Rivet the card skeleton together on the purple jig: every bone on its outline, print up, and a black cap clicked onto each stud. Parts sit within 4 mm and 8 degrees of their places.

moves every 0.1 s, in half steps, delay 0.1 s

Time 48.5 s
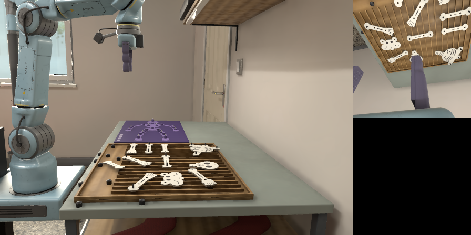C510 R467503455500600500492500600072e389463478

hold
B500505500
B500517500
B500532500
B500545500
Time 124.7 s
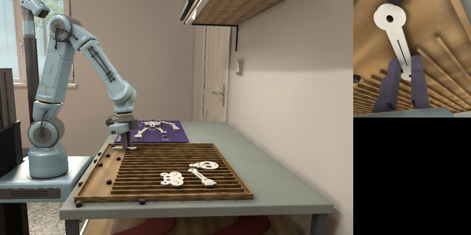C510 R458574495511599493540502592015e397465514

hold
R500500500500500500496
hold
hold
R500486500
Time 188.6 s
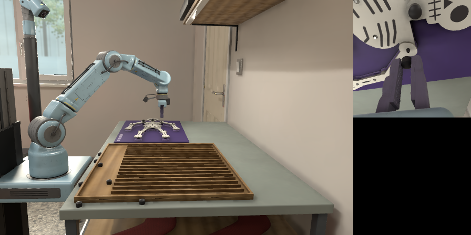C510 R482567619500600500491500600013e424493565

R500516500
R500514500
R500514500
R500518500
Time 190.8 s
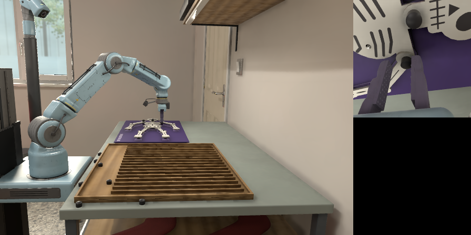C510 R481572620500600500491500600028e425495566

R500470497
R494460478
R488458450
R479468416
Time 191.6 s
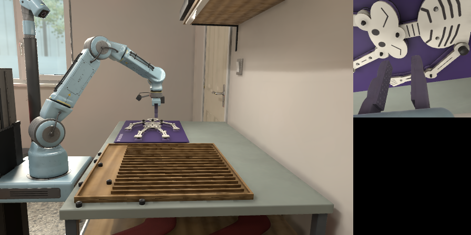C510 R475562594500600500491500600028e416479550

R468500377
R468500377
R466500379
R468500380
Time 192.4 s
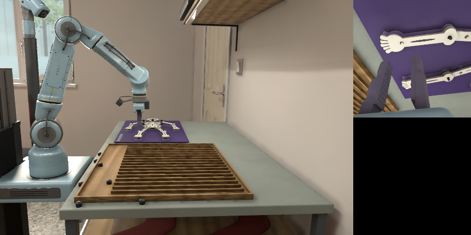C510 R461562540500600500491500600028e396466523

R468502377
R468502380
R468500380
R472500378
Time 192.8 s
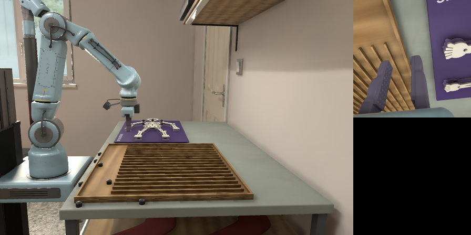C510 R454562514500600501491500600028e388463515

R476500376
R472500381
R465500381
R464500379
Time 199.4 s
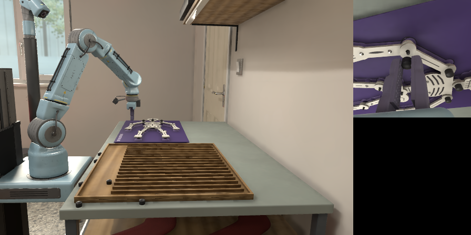C510 R444568602500600500492500600012e402473547

R500514500
R500516500
R500518500
R500520500
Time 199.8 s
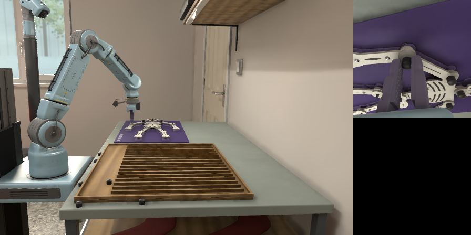C510 R443572602500600500492500600012e403473548

R500522500
R501528498
R501530498499500502500
R500524500
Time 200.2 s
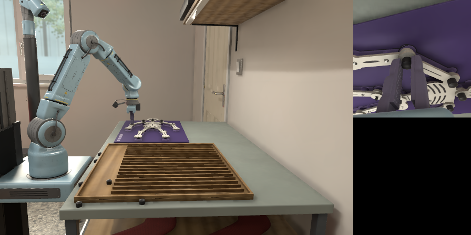C510 R444573602501600500492500600013e403474549

R500512500
R500500500
R500498500
R500498500
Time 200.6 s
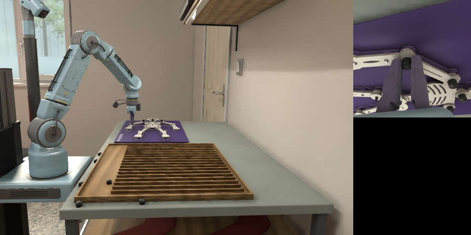C510 R444573602500600500492500600012e403474549

hold
hold
R500498500500500500515
hold
hold
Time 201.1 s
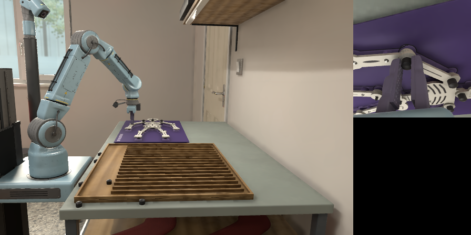C510 R444572602500600500492500600015e403474548

hold
hold
R500498503
R499488504
R499474504
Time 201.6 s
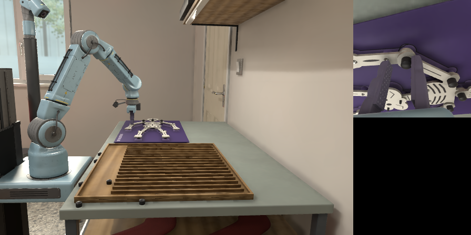C510 R444572602500600500492500600028e403474548

R498462486
R495458454
R492464418
R486476389
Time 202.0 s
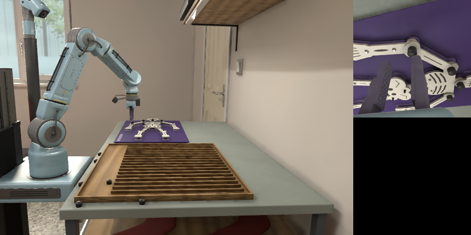C510 R443565598500600500492500600028e399471543

R485490371
R485498365
R486500366
R485500368
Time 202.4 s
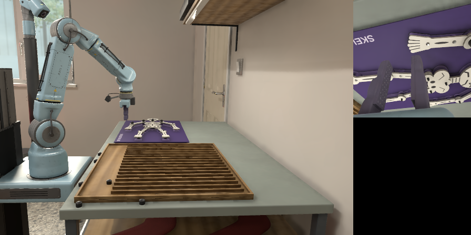C510 R440562572500600500492500600028e389465527

R495500368
R515502371
R530502372
R531502370
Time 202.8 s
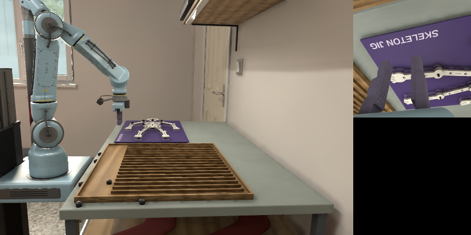C510 R440562544500600500492500600028e379463516

R525500371
R518500368
R503500367
R489500366
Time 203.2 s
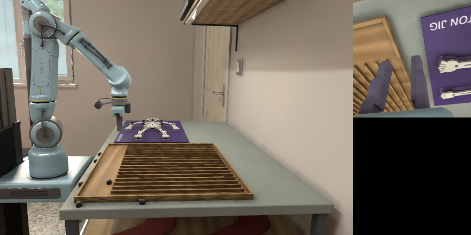C510 R445562516500600500492500600028e379463513

R476500366
R465500371
R453500376
R446504389
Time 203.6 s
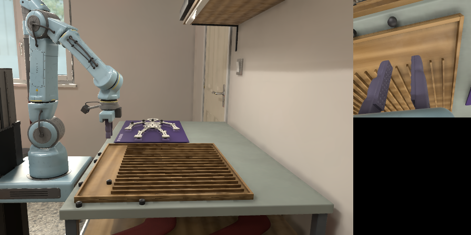C510 R441562487500600500492500600028e378463510

R451512412
R464522442
R480522470
hold
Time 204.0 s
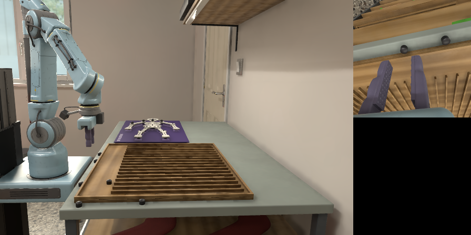C510 R431564469500600500492500600028e379463508

R500504497
hold
hold
R514516501
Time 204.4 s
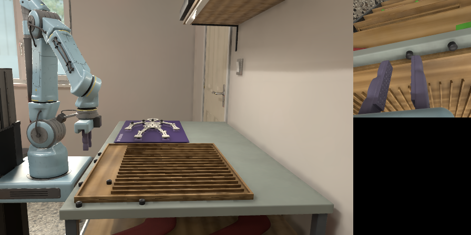C510 R430566467500600500492500600028e380463507

R526532502
R526540502
R517538501
R512532501
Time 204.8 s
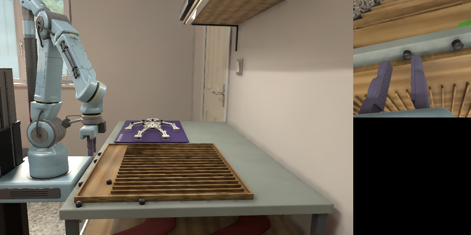C510 R434572468500600500492500600028e389464507

R506526502
R500516500
R500512500
hold
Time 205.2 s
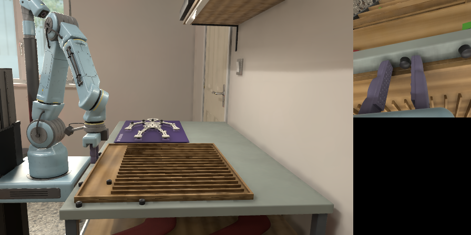C510 R435577468500600500492500600028e396465506

hold
hold
R500500500500498500472
hold
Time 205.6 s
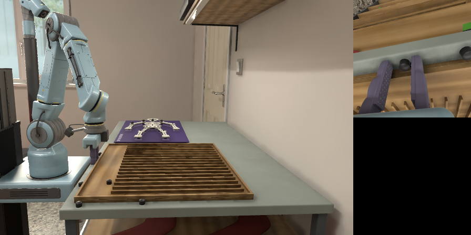C510 R435578468500600500492500600028e397466506

hold
hold
hold
hold
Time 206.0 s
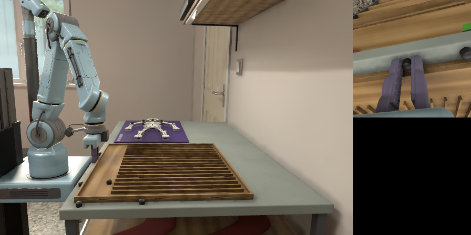C510 R435578468500600500491500600013e397466506

R500492500
R500478500
R505460506500502500500
R514446521
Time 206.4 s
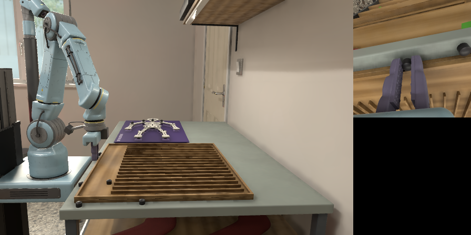C510 R435575468500600500491500600013e394465507

R529442547500504500500
R543452578500506500500
R551466602500506500500
R546480615502508501500
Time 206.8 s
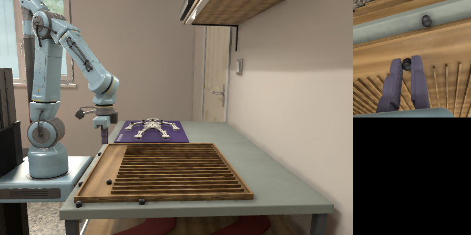C510 R442564481500600499495501600013e384463509

R545490620503508500500
R547496616501508498500
R550500616500508500500
R552500617502510501500
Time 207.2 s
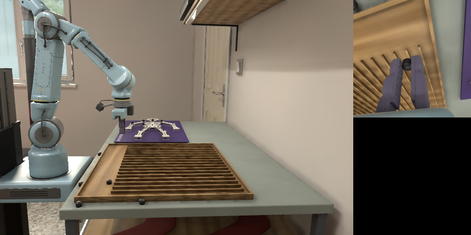C510 R452562506500600499501501600013e384463513

R554500617502510501500
R553500616501510498500
R553502616501508498500e548514552
R554500614501508498500
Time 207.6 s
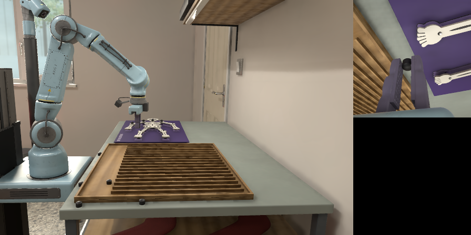C510 R464562531500600499508501600013e394465520

R554500614500510500500
R554500614500510500500
R553500616500508500500
R553500616501508498500
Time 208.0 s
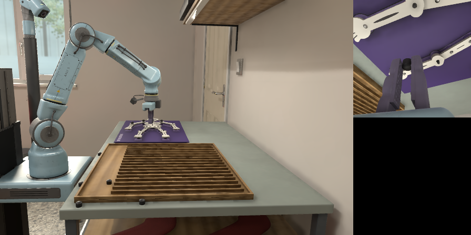C510 R475562557500600499515501599013e405470533

R551500614503508500500
R554500614503508500500
R554502614500508500500
R553500616500508500500
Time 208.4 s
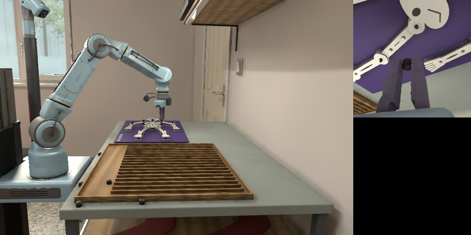C510 R486562582500600500521500598013e416478547

R548504605501508498500
R542512587501506498500
R530518563
R517524533
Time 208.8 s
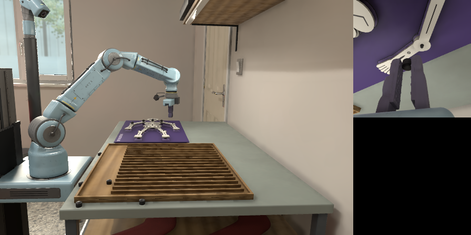C510 R495563603500600499526501597013e426492561

R508520513501502498500
hold
R500502500500500500500
hold
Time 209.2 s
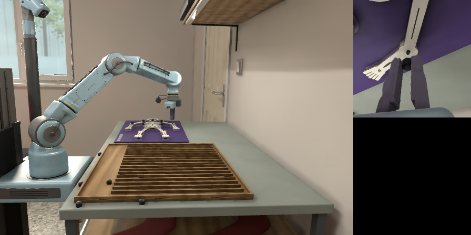C510 R497567606500600500526500596013e429496564

hold
R500508500
R500518500
R500520500
R500516500
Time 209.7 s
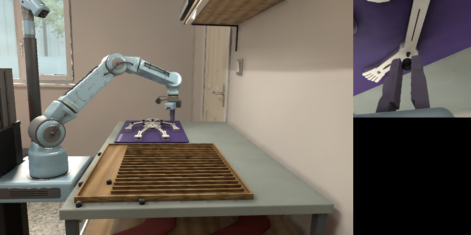C510 R497569606500600500526500597013e430497564

R501514498
R501516498
R500518500
R500520500
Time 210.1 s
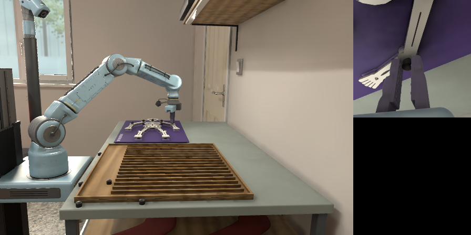C510 R497572606500600500526500596013e430498565

R500524500
R500530500
hold
R500526500
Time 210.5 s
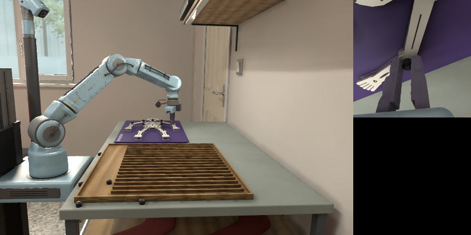C510 R497573606501600500526500596013e430498565

R500516500
R500504500
R500500500
hold
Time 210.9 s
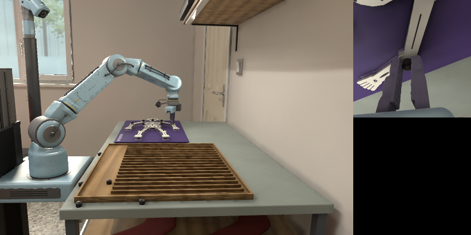C510 R497573606500600500526500596013e430498565

hold
R500502500500500500515
hold
hold
R500500500
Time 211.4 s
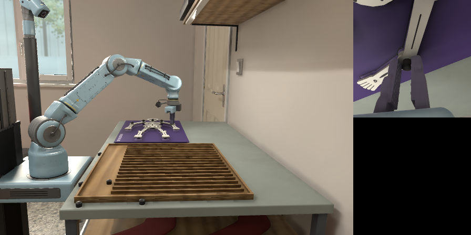C510 R497573606500600500526500597019e430498565

R500498500
R500496503
R502492504
R502482504
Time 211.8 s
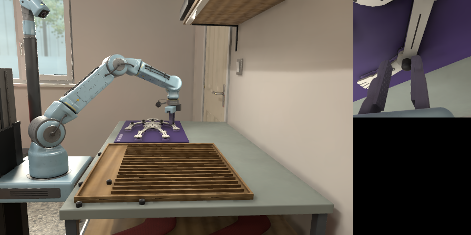C510 R497572606500600500526500596028e430498565

R500470497
R492462474
R487458448500498500500
R479468411500496500500
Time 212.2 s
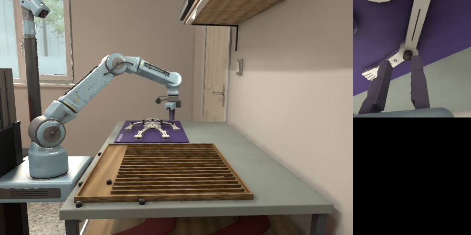C510 R497567605500600500526500597028e429495563

R473482387500494500500e460438440
R469492376500494500500
R469498376500494500500
R470500374499494502500
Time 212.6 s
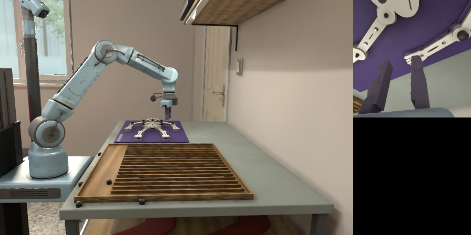C510 R492562583501600500523500597028e421483551

R469500373499492502500
R467500375499492502500
R469500376500492500500
R471500377500492500500
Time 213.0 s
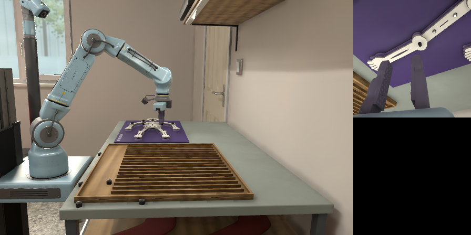C510 R485562555500600500517500598028e414474536

R470500374500494500500
R470500374499494502500
R471500377497492500500
R471500377498492499500
